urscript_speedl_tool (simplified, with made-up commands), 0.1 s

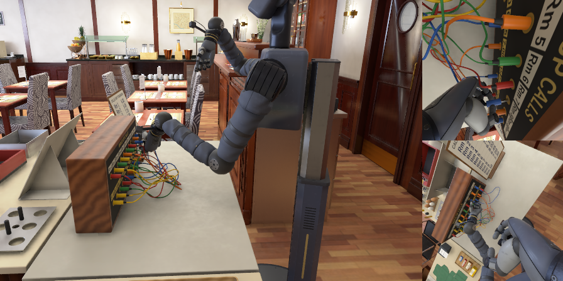R -59 115 1393, -23 41 -88, -21 87 45, 11, tips 17 29 106, 17 66 108, 6 43 74, -10 41 66, -21 39 59. L -319 452 1358, -68 14 72, -10 -99 10, 1, tips 16 -35 106, 19 -57 108, 6 -45 62, -10 -43 55, -22 -42 51. Camera 635, 0 31 95, 100 -1 0

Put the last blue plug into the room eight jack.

right: speedl(in_tool([0.000, 0.000, 0.000, 0.00, 0.00, 0.00]), a=5)
right: rq_move(226)
right: set_thumb([0.000, 0.000, 0.000])
right: set_index([0.000, 0.000, 0.000])
right: set_middle([0.000, 0.000, 0.000])
right: set_ring([0.000, 0.000, 0.000])
right: set_little([0.000, 0.000, 0.000])
left: speedl(in_tool([0.000, 0.000, 0.000, 0.00, 0.00, 0.00]), a=5)
left: rq_move(254)
left: set_thumb([0.000, 0.000, 0.000])
left: set_index([0.000, 0.000, 0.000])
left: set_middle([0.000, 0.000, 0.000])
left: set_ring([0.000, 0.000, 0.000])
left: set_little([0.000, 0.000, 0.000])
